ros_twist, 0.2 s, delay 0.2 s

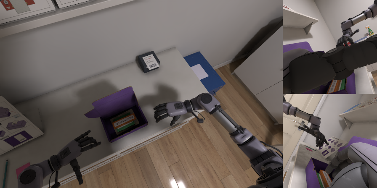R 331 -202 942, 1 59 -81, 31 77 56, 80, tips 35 -15 121, 24 80 125, 5 80 125, -14 81 122, -38 93 106. L 349 176 942, -1 -59 -81, -28 78 -56, 76, tips 121 2 40, 25 -100 126, 5 -78 125, -13 -77 122, -42 -112 96. Base. Camera 215 -26 1662, 38 -18 -91, -42 -91 0

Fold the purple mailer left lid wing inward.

right_twist: {linear: {x: 0.000, y: 0.000, z: 0.000}, angular: {x: 0.00, y: 0.00, z: 0.00}}
right_gripper: {position: 0.096}
right_thumb: {thumb_x: 0.047, thumb_y: 0.003, thumb_z: -0.017}
right_index: {index_x: 0.000, index_y: 0.000, index_z: 0.000}
right_middle: {middle_x: 0.000, middle_y: 0.000, middle_z: 0.000}
right_ring: {ring_x: 0.000, ring_y: 0.000, ring_z: 0.000}
right_little: {little_x: -0.008, little_y: 0.032, little_z: -0.019}
left_twist: {linear: {x: 0.000, y: 0.000, z: 0.000}, angular: {x: 0.00, y: 0.00, z: 0.00}}
left_gripper: {position: 0.077}
left_thumb: {thumb_x: 0.000, thumb_y: 0.000, thumb_z: 0.000}
left_index: {index_x: 0.000, index_y: 0.000, index_z: 0.000}
left_middle: {middle_x: 0.000, middle_y: 0.000, middle_z: 0.000}
left_ring: {ring_x: 0.000, ring_y: 0.000, ring_z: 0.000}
left_little: {little_x: 0.000, little_y: 0.000, little_z: 0.000}
cmd_vel: {linear: {x: 0.000, y: 0.000}, angular: {z: 0.00}}
